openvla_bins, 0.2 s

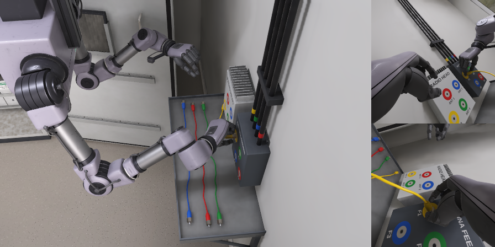R 154 40 1234, 70 21 69, 4 -97 26, 14, tips 15 26 124, 22 66 126, 5 44 70, -11 41 63, -27 38 56. L 37 -193 1340, 64 77 9, -37 20 91, 13, tips 15 -27 125, 22 -66 125, 5 -44 74, -11 -40 66, -27 -37 60. Base. Camera 1211, -1 -62 -79

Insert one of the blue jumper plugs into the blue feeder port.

120 135 110 126 139 146 36 128 128 128 128 128 128 128 128 129 128 128 129 128 128 129 128 128 128 128 128 128 34 128 128 128 128 128 128 128 128 128 128 128 128 128 128 128 128 128 128
